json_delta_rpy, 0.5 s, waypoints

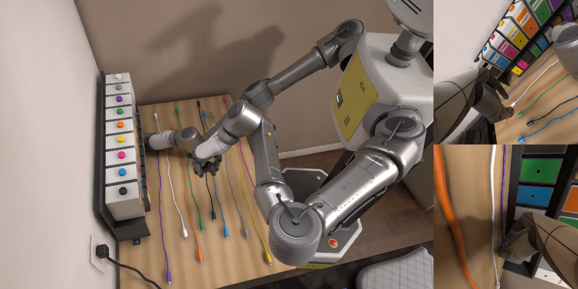R 819 -58 14, 39 -74 -55, 88 47 0, 1, tips 16 37 135, 17 62 136, 7 47 78, -11 44 70. L 580 216 196, -7 25 -96, -97 -26 0, 11, tips 15 -31 134, 17 -70 136, 7 -47 81, -11 -43 71. Base. Camera 568 691 966, -2 -61 -79, -100 -3 4

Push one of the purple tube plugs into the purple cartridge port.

{"right": {"position": {"x": -33.3, "y": -15.8, "z": 68.5}, "rotation": {"roll": 0.9, "pitch": 1.6, "yaw": 0.7}, "grip": 0.00, "thumb": {"thumb_x": 1.8, "thumb_y": 20.3, "thumb_z": -7.3}, "index": {"index_x": 2.9, "index_y": -17.8, "index_z": -7.6}, "middle": {"middle_x": 0.1, "middle_y": 0.2, "middle_z": -5.9}, "ring": {"ring_x": 0.0, "ring_y": 0.0, "ring_z": -6.0}}, "left": {"position": {"x": -0.4, "y": -0.1, "z": 0.5}, "thumb": {"thumb_x": -0.2, "thumb_y": 0.1, "thumb_z": 0.0}, "index": {"index_x": -0.1, "index_y": -0.8, "index_z": 0.0}, "middle": {"middle_x": -0.1, "middle_y": 0.7, "middle_z": -0.4}, "ring": {"ring_x": -0.2, "ring_y": -0.2, "ring_z": 0.0}}}
